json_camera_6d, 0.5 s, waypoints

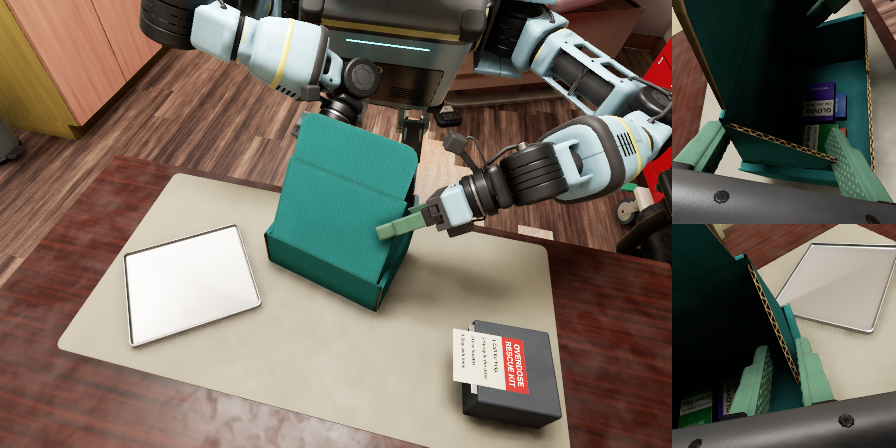R -60 -66 685, -46 89 -5, -83 -41 37, 22. L 89 1 617, -85 32 42, 37 -22 90, 78. Base. Camera 626, 3 -62 -79
{"right": {"position": [-0.060, -0.066, 0.685], "rotation": [-0.309, -0.215, -0.927, -0.835, -0.406, 0.372], "gripper": 0.022}, "left": {"position": [0.089, 0.001, 0.617], "rotation": [-0.381, -0.922, -0.067, 0.368, -0.217, 0.904], "gripper": 0.078}, "base": [0.000, 0.000, 0.000]}

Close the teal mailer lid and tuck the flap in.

{"right": {"position": [-0.077, -0.128, 0.653], "rotation": [-0.102, 0.027, -0.994, -0.952, -0.292, 0.089], "gripper": 0.022}, "left": {"position": [0.089, 0.002, 0.618], "rotation": [-0.387, -0.920, -0.061, 0.374, -0.217, 0.902], "gripper": 0.073}, "base": [0.000, 0.000, 0.000]}
